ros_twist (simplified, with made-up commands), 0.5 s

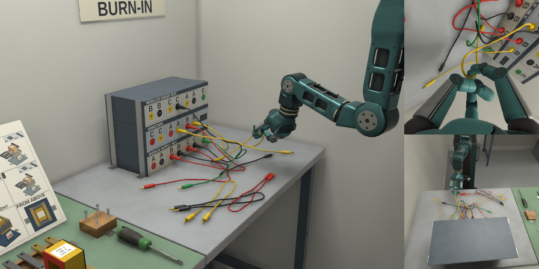R 465 -93 969, 75 -18 -64, 63 -14 77, 12, tips 0 30 106, 6 3 150, -6 3 150. Base. Camera -129 1079 1441, 55 -77 -34, -82 -58 -1

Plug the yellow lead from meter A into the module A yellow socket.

twist: {linear: {x: -0.023, y: -0.023, z: 0.105}, angular: {x: -0.14, y: -0.30, z: -0.91}}
gripper: {position: 0.000}
thumb: {thumb_x: 0.000, thumb_y: 0.000, thumb_z: 0.000}
index: {index_x: 0.000, index_y: 0.000, index_z: 0.000}
middle: {middle_x: 0.000, middle_y: 0.000, middle_z: 0.000}
cmd_vel: {linear: {x: 0.000, y: 0.000}, angular: {z: 0.000}}
